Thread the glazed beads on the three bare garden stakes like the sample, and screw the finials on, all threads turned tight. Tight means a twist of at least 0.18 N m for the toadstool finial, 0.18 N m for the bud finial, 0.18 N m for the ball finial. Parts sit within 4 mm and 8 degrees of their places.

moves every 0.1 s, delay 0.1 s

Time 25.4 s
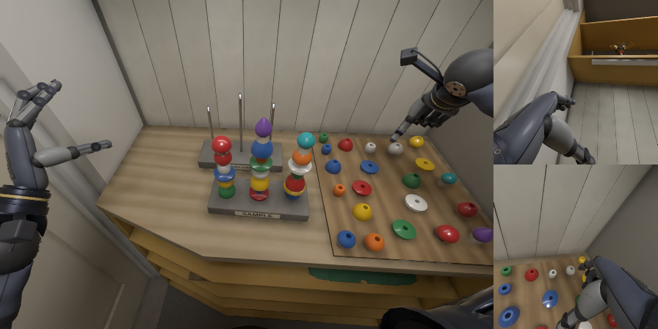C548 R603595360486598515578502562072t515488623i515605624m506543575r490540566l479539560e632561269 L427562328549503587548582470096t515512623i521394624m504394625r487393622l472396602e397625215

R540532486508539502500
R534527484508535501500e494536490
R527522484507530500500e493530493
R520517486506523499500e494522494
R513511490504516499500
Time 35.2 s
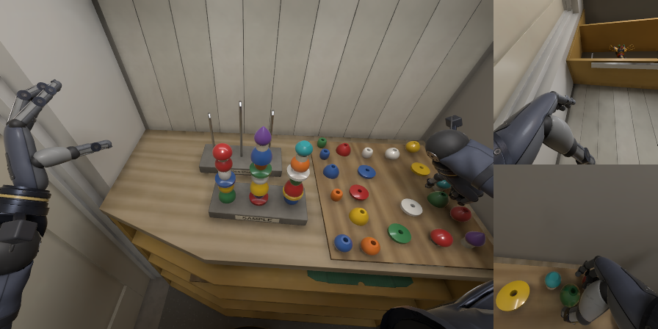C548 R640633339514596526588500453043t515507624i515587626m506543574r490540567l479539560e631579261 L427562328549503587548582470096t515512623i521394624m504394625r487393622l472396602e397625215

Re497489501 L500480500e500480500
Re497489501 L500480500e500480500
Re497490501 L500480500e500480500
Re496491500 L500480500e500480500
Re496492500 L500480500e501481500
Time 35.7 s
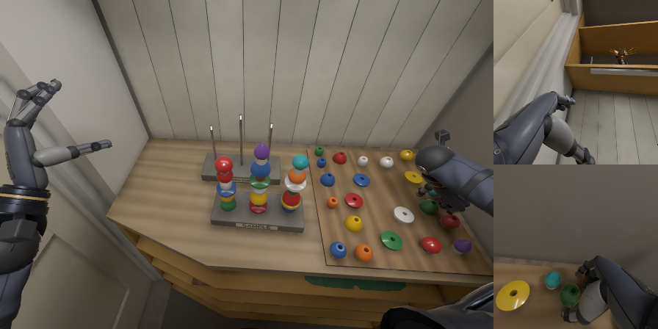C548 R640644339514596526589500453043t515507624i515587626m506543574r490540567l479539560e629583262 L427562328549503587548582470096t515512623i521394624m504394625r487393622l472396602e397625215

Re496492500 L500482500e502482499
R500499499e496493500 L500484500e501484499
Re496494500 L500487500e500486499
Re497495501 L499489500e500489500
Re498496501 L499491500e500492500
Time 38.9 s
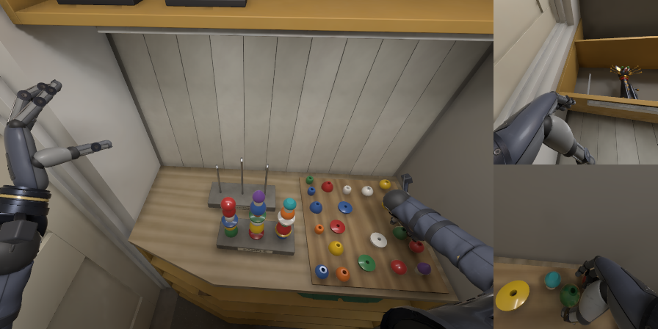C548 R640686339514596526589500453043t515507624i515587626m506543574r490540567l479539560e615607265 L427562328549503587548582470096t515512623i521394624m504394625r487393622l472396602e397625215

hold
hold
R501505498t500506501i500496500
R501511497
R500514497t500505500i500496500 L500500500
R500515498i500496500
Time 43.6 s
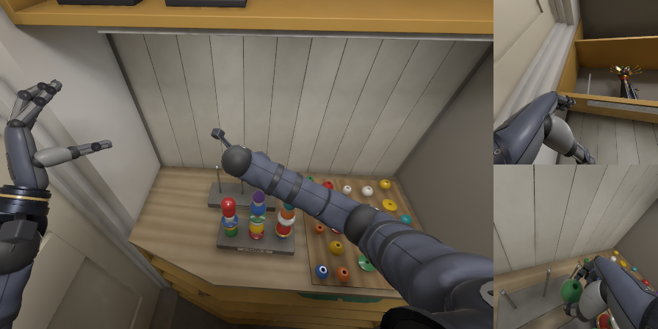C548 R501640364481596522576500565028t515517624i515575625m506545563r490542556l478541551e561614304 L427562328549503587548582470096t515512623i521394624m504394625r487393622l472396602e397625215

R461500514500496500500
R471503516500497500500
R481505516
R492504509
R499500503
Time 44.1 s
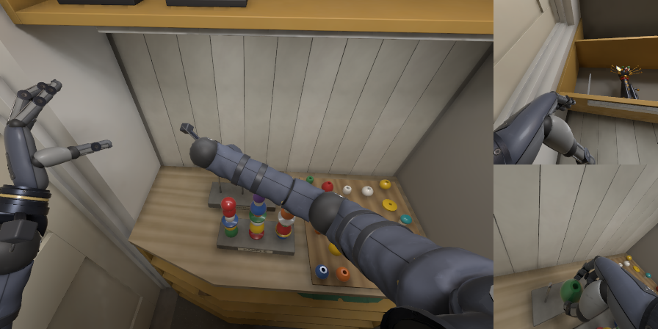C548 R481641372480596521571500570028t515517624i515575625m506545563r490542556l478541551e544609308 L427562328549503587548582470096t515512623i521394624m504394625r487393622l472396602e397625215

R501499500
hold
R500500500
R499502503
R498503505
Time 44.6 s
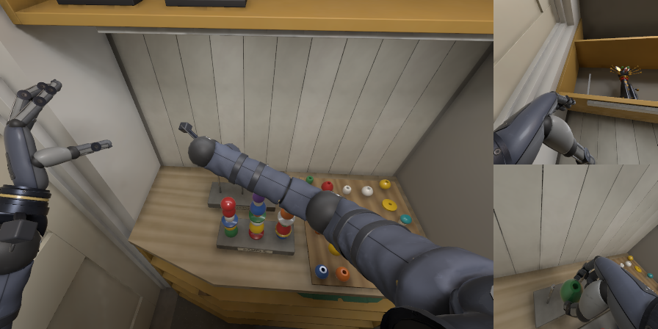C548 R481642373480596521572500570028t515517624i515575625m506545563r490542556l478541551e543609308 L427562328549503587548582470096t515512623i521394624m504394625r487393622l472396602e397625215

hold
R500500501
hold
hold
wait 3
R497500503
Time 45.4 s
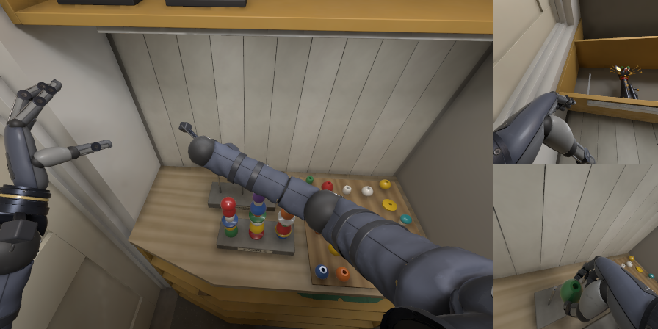C548 R480642374480596521572500570028t515517624i515575625m506545563r490542556l478541551e542609308 L427562328549503587548582470096t515512623i521394624m504394625r487393622l472396602e397625215

R493500507
R489500510
R488500512
R490501510
R492503507
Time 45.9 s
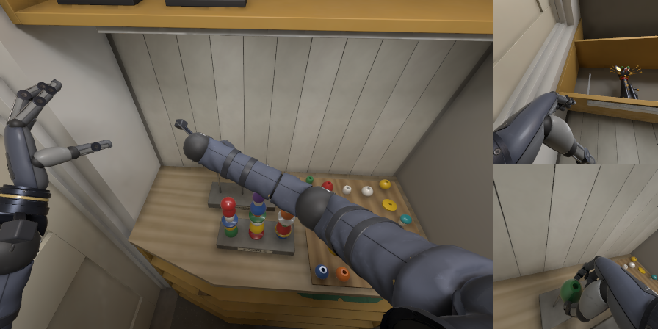C548 R476643378480596521572500570028t515517624i515575625m506545563r490542556l478541551e537606309 L427562328549503587548582470096t515512623i521394624m504394625r487393622l472396602e397625215

R496504504
R499505502
R500512500
R500521499
R500531500500501501500e498505495
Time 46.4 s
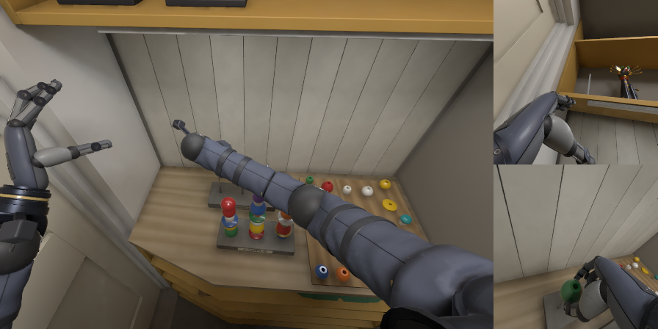C548 R474646380480596521571500570028t515517624i515575625m506545563r490542556l478541551e533605309 L427562328549503587548582470096t515512623i521394624m504394625r487393622l472396602e397625215

R500538500500502502500
R500542499499502502500e492504494
R500543499499503502500e491498498
R500542500499503502500e488493501
R500541499499503502500e482492499
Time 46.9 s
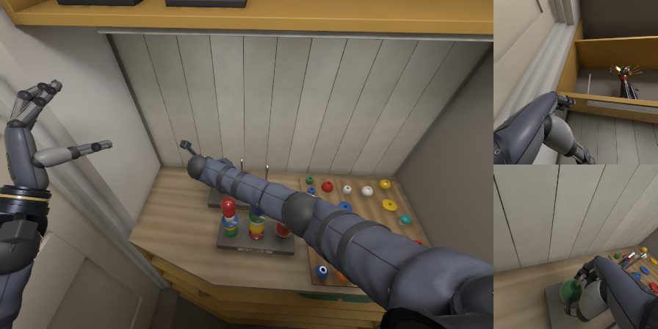C548 R474668380478595521574503567028t515517624i515575625m506545563r490542556l478541551e530607306 L427562328549503587548582470096t515512623i521394624m504394625r487393622l472396602e397625215

R501536499e478492496
R500529500500501501500e473492492
R500520500500501501500
R500512500
R501506500
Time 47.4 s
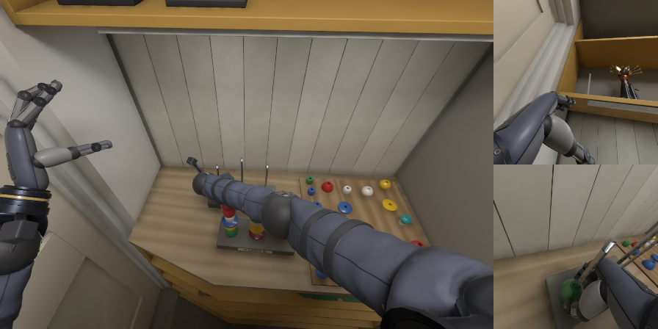C548 R474686380476595521576505565027t515518624i515575625m506545563r490542556l478541551e517603303 L427562328549503587548582470096t515512623i521394624m504394625r487393622l472396602e397625215

hold
hold
R501502500t501513498i502487498
R500501500t500504500i500496500
R501494499t500499500i500501500
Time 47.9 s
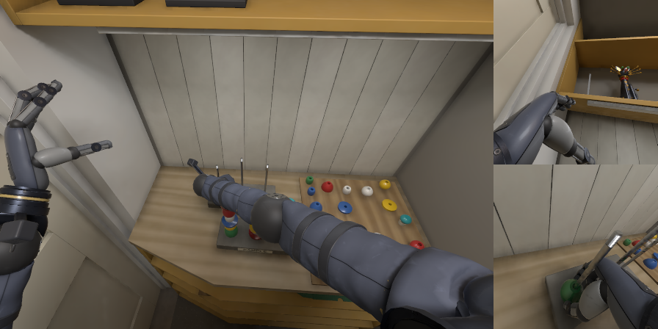C548 R474687381476595521576505565028t515517624i515575625m506545563r490542556l478541551e513602301 L427562328549503587548582470096t515512623i521394624m504394625r487393622l472396602e397625215

R502485498t500498500i500502500
R504473497t500496500i500503500e542500522
R506462495t500491500i500509500m500499504r500498502l500499502e541493524
R507455492t500492500i500510500m500499506r500498506l500499503e539490521
R506450492i500507500m500500506
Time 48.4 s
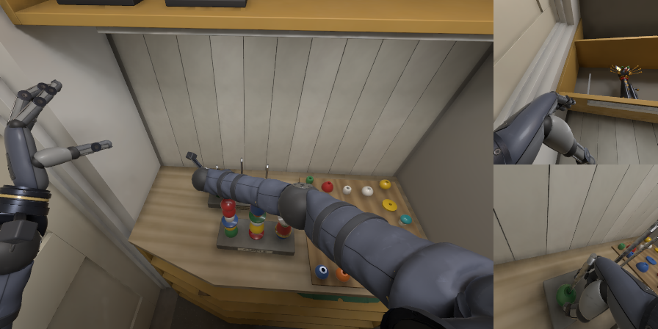C548 R475674378476595521576505564037t515511624i515581626m506545565r490541557l478541552e534601311 L427562328549503587548582470096t515512623i521394624m504394625r487393622l472396602e397625215

R506448492m500500506l501499505
R506448493m500499505r500500502
R506448494m500499504r500500502l501499504e519482512
R506448494r500500502l500500502e515480512
R506452494m500500501r500500502l500500502e511482510
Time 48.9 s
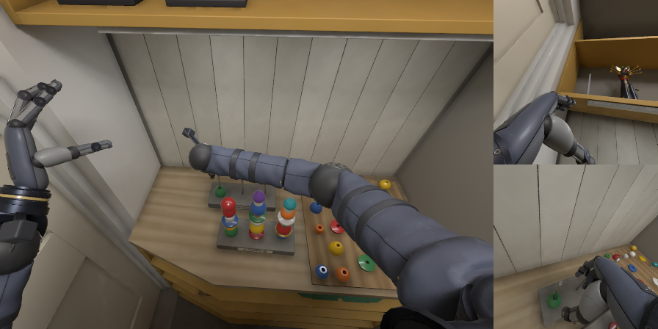C548 R479648374476595521576505565042t515507624i515586626m506544573r490540563l479539558e545595317 L427562328549503587548582470096t515512623i521394624m504394625r487393622l472396602e397625215

R505457494m500500501r500500502e509484508
R504465495e507486506
R506474496499499500500
R513486494
R522497492500498500500
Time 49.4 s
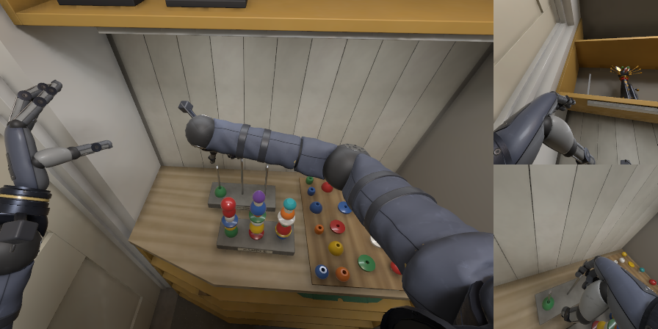C548 R482627371476595520576506565042t515507624i515586626m506544574r490540566l479539560e551587321 L427563328549503587548582470096t515512623i521394624m504394625r487393622l472396602e398625215

R533508490500496500500
R541515488500494500500
R545520487500492499500e553505488
R546523487500490499500e555501484
R545524488500489500500e555502478
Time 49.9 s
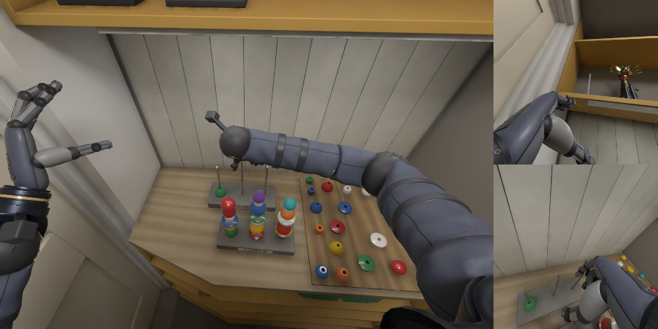C548 R500631365475595518570505572042t515507624i515586626m506544574r490540566l479539560e573590318 L427562328549503587548582470096t515512623i521394624m504394625r487393622l472396602e397625215

R545524488500488500500e553503473
R545524489500487499500
R545524489500486499500
R545525489501485500500
R544525490501484500500
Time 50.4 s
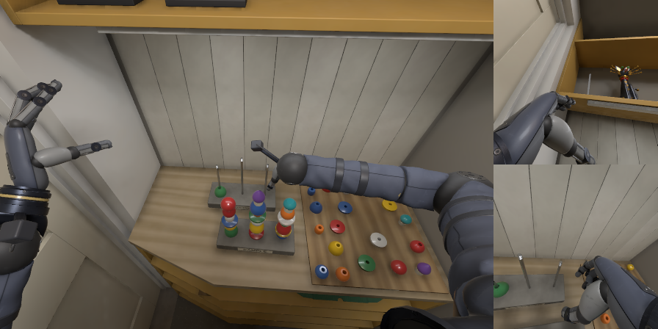C548 R525645358472595512550504586042t515507624i515586626m506544574r490540566l479539560e602589303 L427562328549503587548582470096t515512623i521394624m504394625r487393622l472396602e397625215

R544525490500483499500
R544525490500483500500
R544525491501483500500
R544526491501483500500
R543527490501483500500
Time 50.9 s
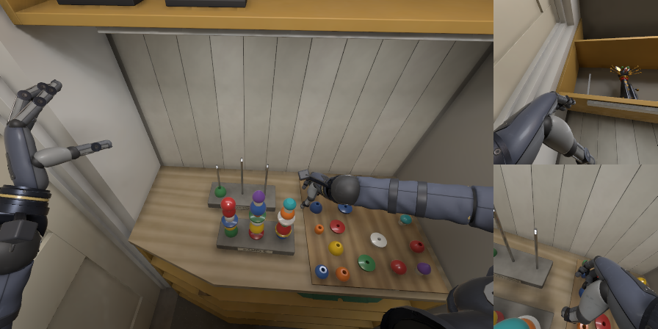C548 R550659353471595504520502598042t515507624i515586626m506544574r490540566l479539560e621580285 L427562328549503587548582470096t515512623i521394624m504394625r487393622l472396602e397625215

R543527491501482500500
R542528492501482500500
R540529492501483500500
R535530493501485500500
R529529495501487501500
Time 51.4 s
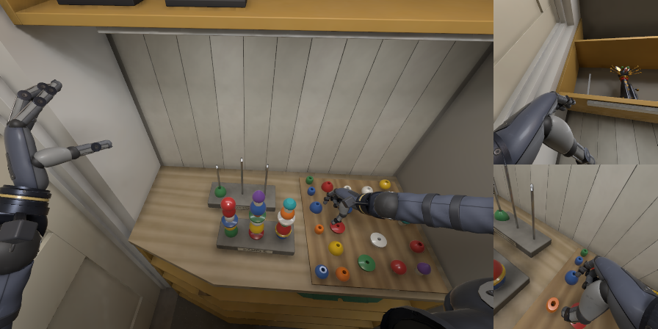C548 R576677347472596495484501599042t515507624i515586626m506544574r490540566l479539560e625574280 L427562328549503587548582470096t515512623i521394624m504394625r487393622l472396602e397625215

R521526496500490501500e492509511
R513522497500493500500
R506517497
R502511499
hold
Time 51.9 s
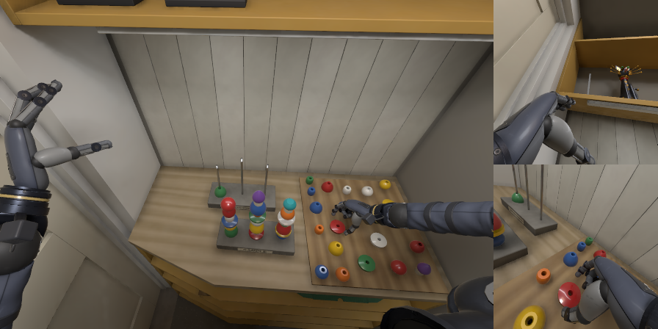C548 R585689345472596491470500596042t515507624i515586626m506544574r490540566l479539560e622579283 L427562328549503587548582470096t515512623i521394624m504394625r487393622l472396602e397625215

R500501500
hold
hold
R500505500t500505500i500496500
R500511500
R499511500i500496500
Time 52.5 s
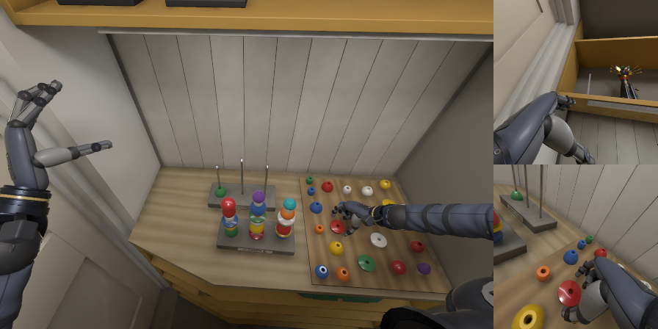C548 R585691345472596491471500596041t515508624i515585626m506544574r490540566l479539560e622581283 L427562328549503587548582470096t515512623i521394624m504394625r487393622l472396602e397625215

R499508500t500504500i500495500
R500504500
R500501500t500503500i500495500
Rt500502500i500497500
Rt501509499i501491499m500500498r500500498l500500498
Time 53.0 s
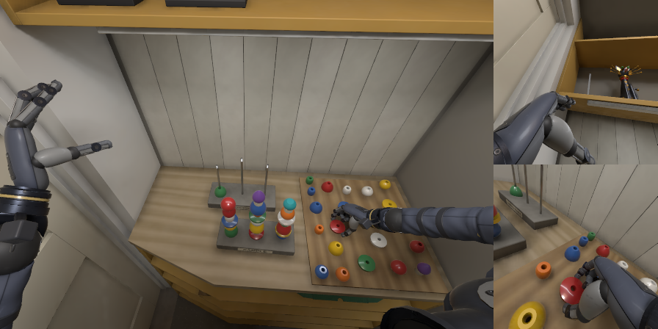C548 R585694345472596491471500596033t515513624i515579626m506544574r490540566l479539560e620584284 L427562328549503587548582470096t515512623i521394624m504394625r487393622l472396602e397625215

R500501500t502515498i502485497m500500497r500500497
R500500500t501517498i502483497m500500497l501500497
R500493500t501518497i502482497m500500497r500500497
R499484501m500500497r500500497l501501497
R494474504500501500500m500500497
R486466507500502500500i501482497m500500497r500500497l500500498
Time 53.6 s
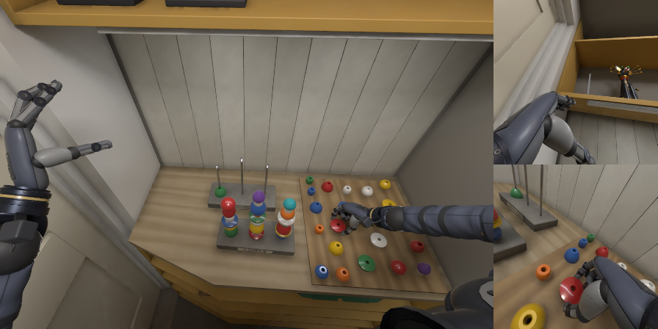C548 R585691345472596491471500596031t515515624i516578625m506544570r490540561l479540556e621581283 L427562328549503587548582470096t515512623i521394624m504394625r487393622l472396602e397625215

R477462511500503500500m500500497l500500498
R470463515500503500500m500500497r500501497l500500498
R465465518500504500500
R464466519500505500500m500501497l500501498
R463467519500505500500
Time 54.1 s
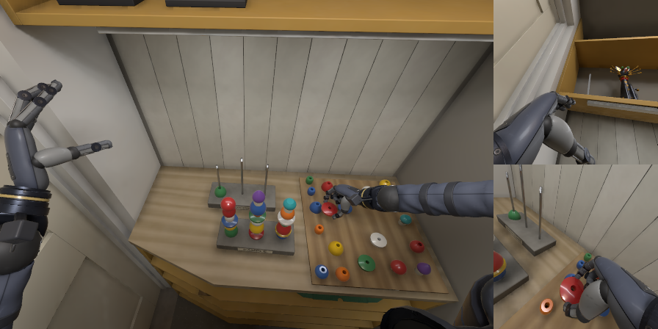C548 R571672352471596493477500597031t515515624i515578625m506544565r490541558l479540553e622568288 L427562328549503587548582470096t515512623i521394624m504394625r487393622l472396602e397625215

R462467518500505500500r500501499
R462467517500505500500e491493513
R462468517500505500500e490497513
R461469517500505500500r499501499l500501499
R460468518500505500500
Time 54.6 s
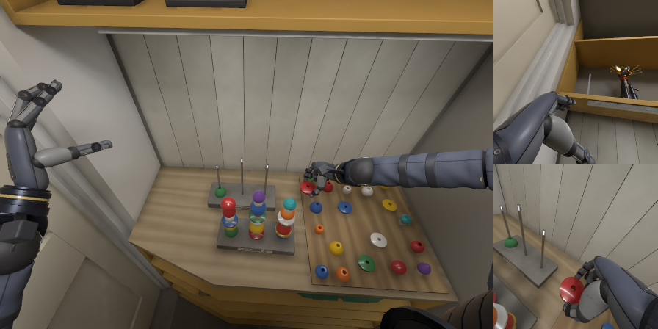C548 R551654362471596496487500599031t515515624i515578625m506545563r490542556l478541551e617562296 L427562328549503587548582470096t515512623i521394624m504394625r487393622l472396602e397625215

R460470517500505500500
R459471516500505500500
R458473516500504500500e473490525
R458475516500504500500e469491525
R458480515501503500500e468494523
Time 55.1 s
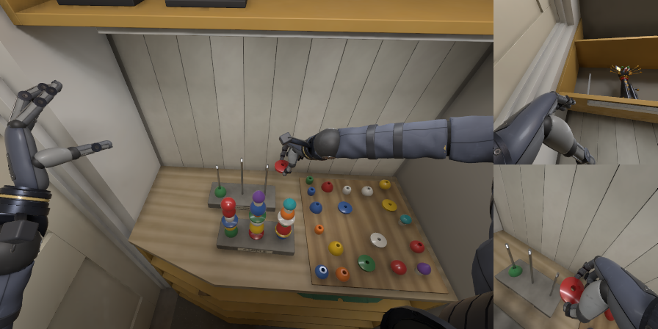C548 R528638371471596498496500600031t515515624i515578625m506545563r490542556l478542551e605557309 L427563328549503587548582470096t515512623i521394624m504394625r487393622l472396602e397625215

R460486513501503500500e469495520
R466493510e471499517
R474498508500501500500e477500512
R484502505
R491502502
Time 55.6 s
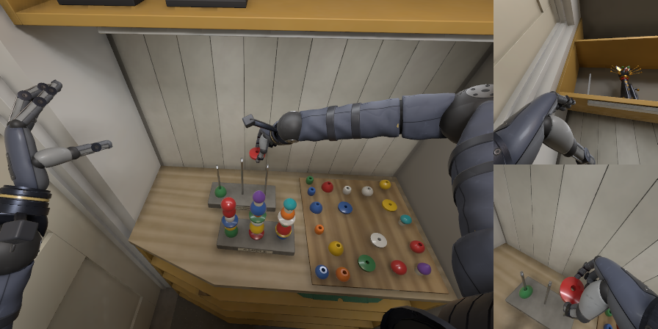C548 R508631378471596500500500600031t515515624i515578625m506545563r490542556l478542551e589555319 L427562328549503587548582470096t515512623i521394624m504394625r487393622l472396602e397625215

R496501500
hold
hold
hold
hold
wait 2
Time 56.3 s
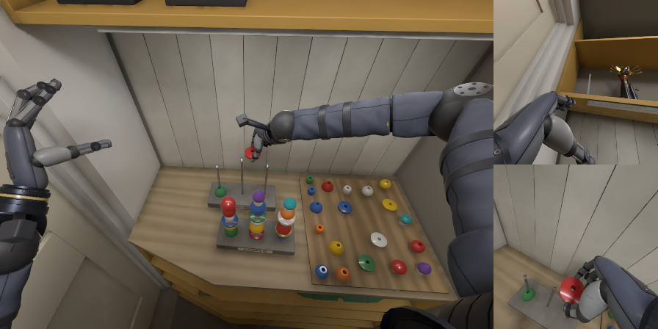C548 R506632379471596500500500600031t515515624i515578625m506545563r490542556l478542551e587555320 L427562328549503587548582470096t515512623i521394624m504394625r487393622l472396602e397625215

R495500500
R489500500
R485500500
R483501500
R485502500
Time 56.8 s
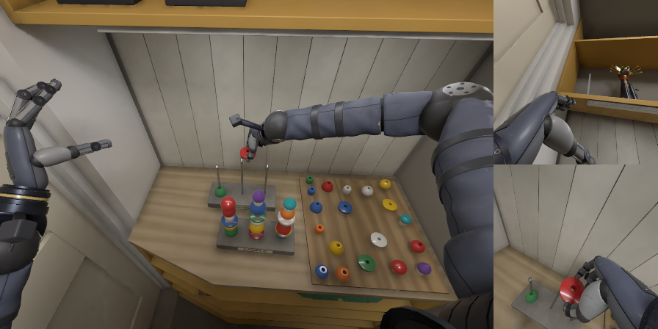C548 R501632379471596500500500600031t515515624i515578625m506545563r490542556l478542551e584556321 L427562328549503587548582470096t515512623i521394624m504394625r487393622l472396602e397625215

R489503500
R494504500
R498506500
R499513500e496505501
R500521500500501500500e495510501
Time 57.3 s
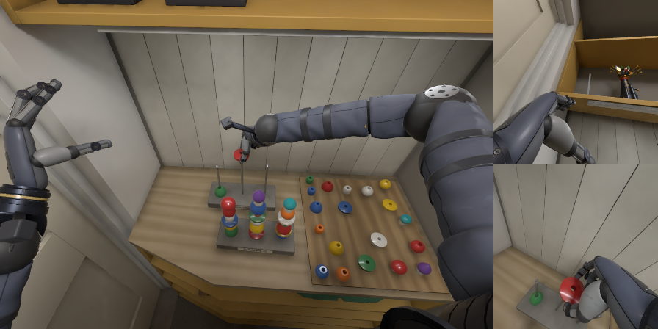C548 R496635379471596500500500600031t515515624i515578625m506545563r490542556l478542551e579558323 L427562328549503587548582470096t515512623i521394624m504394625r487393622l472396602e397625215

R500532500500502500500e493517501
R500540500500503500500e490523501
R500543500500503499500e488527500
R500543500500503499500e487528499
R500544499e486528498
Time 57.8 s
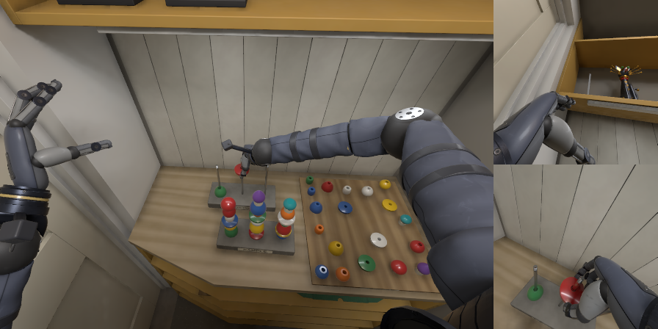C548 R496655379472596501505501600031t515514624i515577625m506545563r490542556l478542551e574569324 L427562328549503587548582470096t515512623i521394624m504394625r487393622l472396602e397625215

R500544499501501500500e487527496
R500543500
R500542500
R500537500
R500530500
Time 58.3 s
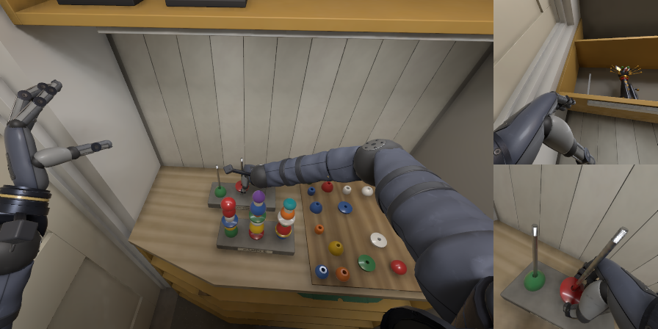C548 R496679379472596502506500600031t515515624i515577625m506545563r490542556l478542551e566585321 L427562328549503587548582470096t515512623i521394624m504394625r487393622l472396602e397625215

R500521499
R500513499
R500506500e495501500
Re497498501
hold
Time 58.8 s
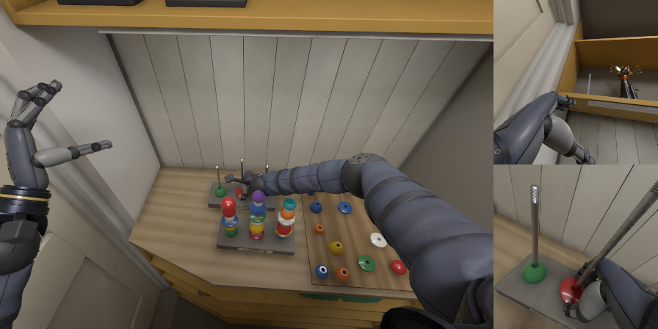C548 R496688379472596502506500600031t515515624i515577625m506545563r490542556l478542551e561592319 L427562328549503587548582470096t515512623i521394624m504394625r487393622l472396602e397625215

hold
R500501500t500514498i502487498
R500500500t500505500i501495500
R500494500t500499500i500501500
R501485500t500498500i499502500
R501472500t500497500i499503500
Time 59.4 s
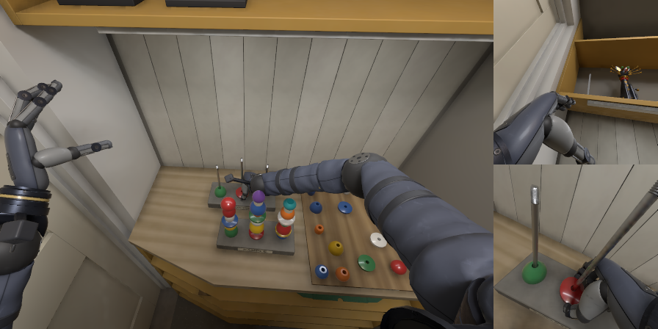C548 R496687379472596502506500600033t514513624i515579626m506545563r490542556l478542551e562591319 L427562328549503587548582470096t515512623i521394624m504394625r487393622l472396602e397625215

R501462500t501496500i500504500e516473508
R501454500i500504500m500499505r500500503l501498504e516468509
R501450500m500498507r500499503l500499503e517466507
R501449500m500498507r500498507l501498506e516466505
R501451500m500500506r500500504l500499503e514469503
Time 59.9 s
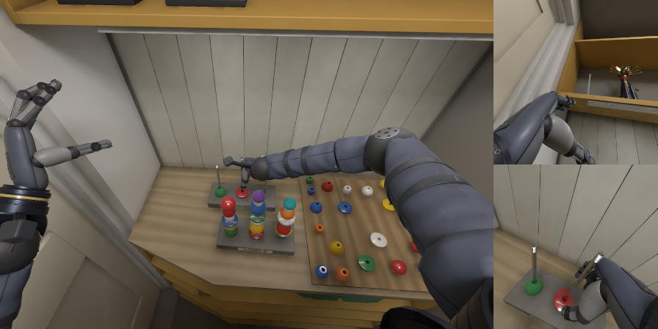C548 R497662379472596502506499600039t515509624i515584625m506543568r490542559l478541554e572573323 L427562328549503587548582470096t515512623i521394624m504394625r487393622l472396602e397625215

R504456500m500501504r500500503l500500503e514472501
R508463499m500501503r500500502l500500502
R518476497t500501500r500500502
R529488495r500500502
R539501492r500500502l501500501
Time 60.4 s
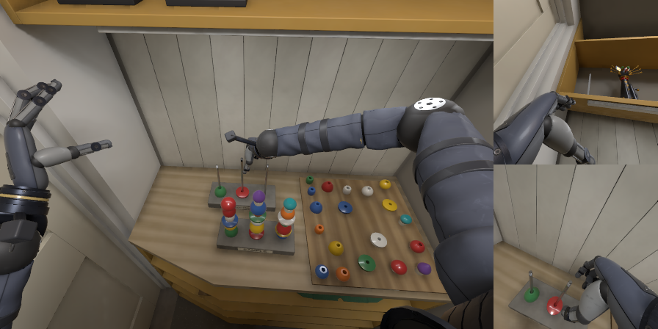C548 R501643378472596502506499600040t515509624i515584625m506543574r490541564l478540558e580563323 L427562328549503587548582470096t515512623i521394624m504394625r487393622l472396602e397625215

R544512488l501500501e534502484
R545519484r500499501e533504482
R542522481r500499501e532507480
R540524477e531510478
R538525475499501500500e529510477
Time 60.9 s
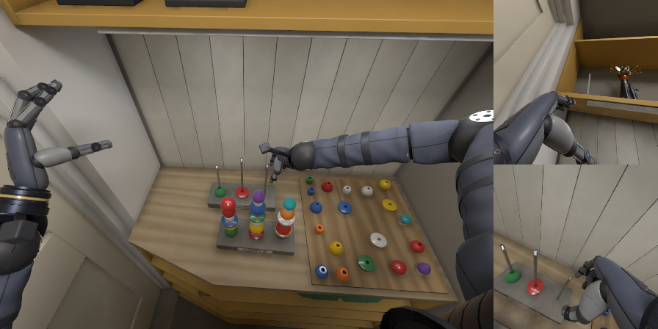C548 R524650371472596502506500600039t515509624i515584625m506543574r490540566l479539559e599564313 L427562328549503587548582470096t515512623i521394624m504394625r487393622l472396602e397625215

R536524472e527510476
R534523470500501501500e524509476
R532523467
R529523464
R526522461
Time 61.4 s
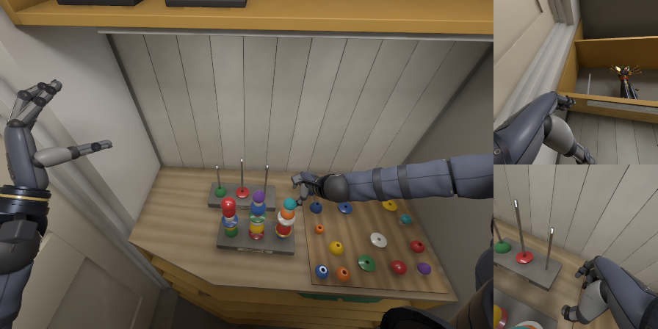C548 R544663355471596502508500600039t515509624i515584625m506543574r490540566l479540559e613570299 L427562328549503587548582470096t515512623i521394624m504394625r487393622l472396602e397625215

R524520459500501500500
R521518457
R518517455e512502481
R514516454e509502484
R511515453e507503486
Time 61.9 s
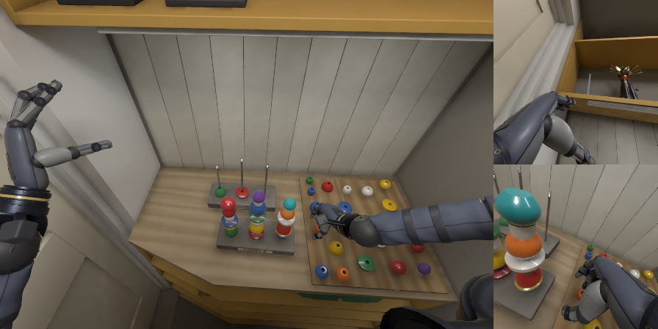C548 R556674332471596503509500600039t515509624i515584625m506543574r490540566l479540559e623573286 L427562328549503587548582470096t515512623i521394624m504394625r487393622l472396602e397625215

R508513455
R506512460500501500500
R503512468
R501512476
R501510485
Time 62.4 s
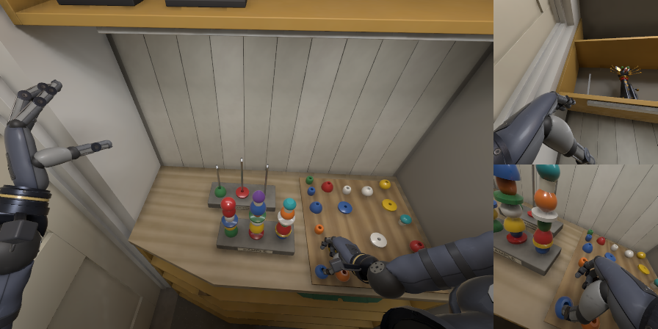C548 R560681309471596503510500600039t515509624i515584625m506543574r490540566l479540559e625576280 L427562328549503587548582470096t515512623i521394624m504394625r487393622l472396602e397625215

R501507493
R501504498
hold
hold
R499500500
